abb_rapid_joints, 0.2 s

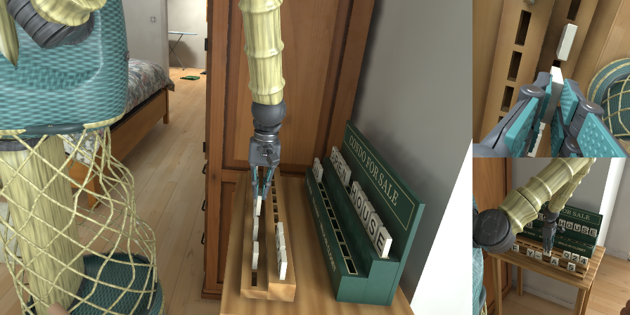R joints 127 31 8 120 102 25 -23, 593 -325 141, -1 0 -100, -98 19 1, 12. Torso joints 772. Base. Camera 406 -1099 581, 13 91 -40, 99 -12 6
MoveAbsJ [127.2,30.6,8.0,119.7,102.1,25.2,-22.8], vmax, fine, tool0;
g_MoveTo 11.6;
Set_torso [772.5];
Set_base [0.0,0.0,0.0];

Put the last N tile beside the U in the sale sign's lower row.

MoveAbsJ [130.1,32.3,11.2,119.0,107.4,30.7,-27.3], vmax, fine, tool0;
g_MoveTo 7.9;
